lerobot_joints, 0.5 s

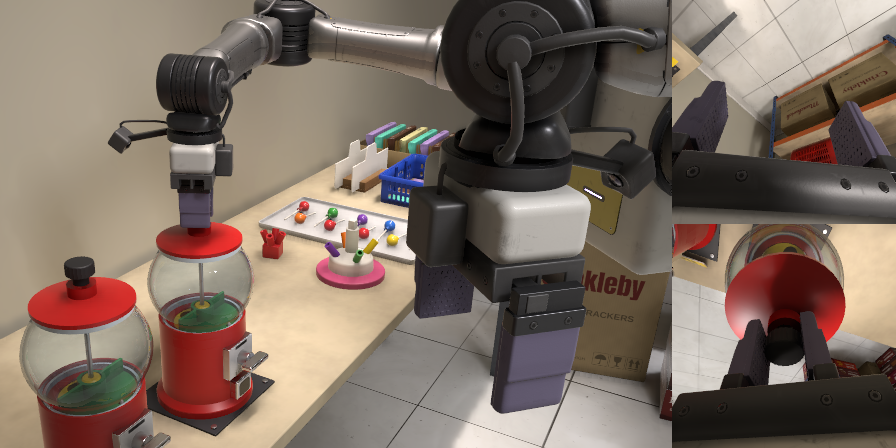R joints 96 42 -99 104 -87 85 76, 521 -193 288, 1 -1 -100, -24 -97 0, 30. L joints -22 119 28 113 115 -82 34, 424 398 426, 0 0 -100, 0 100 0, 94. Torso joints 364. Base. Camera 628 731 649, -29 -88 -38, -95 30 4
{"right_j1.pos": 96.2, "right_j2.pos": 42.2, "right_j3.pos": -98.5, "right_j4.pos": 104.4, "right_j5.pos": -87.2, "right_j6.pos": 84.6, "right_j7.pos": 75.7, "right_grip.pos": 32, "left_j1.pos": -22.2, "left_j2.pos": 118.6, "left_j3.pos": 27.9, "left_j4.pos": 113.4, "left_j5.pos": 115.4, "left_j6.pos": -82.3, "left_j7.pos": 34.1, "left_grip.pos": 100, "t1.pos": 363.5, "forward.pos": 0.0, "left.pos": 0.0, "turn_left.pos": 0.0}

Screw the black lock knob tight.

{"right_j1.pos": 95.9, "right_j2.pos": 42.3, "right_j3.pos": -98.4, "right_j4.pos": 104.6, "right_j5.pos": -87.0, "right_j6.pos": 84.6, "right_j7.pos": 85.5, "right_grip.pos": 26, "left_j1.pos": -22.1, "left_j2.pos": 118.5, "left_j3.pos": 27.9, "left_j4.pos": 113.5, "left_j5.pos": 115.3, "left_j6.pos": -82.4, "left_j7.pos": 34.1, "left_grip.pos": 100, "t1.pos": 363.5, "forward.pos": 0.1, "left.pos": 0.0, "turn_left.pos": 0.0}
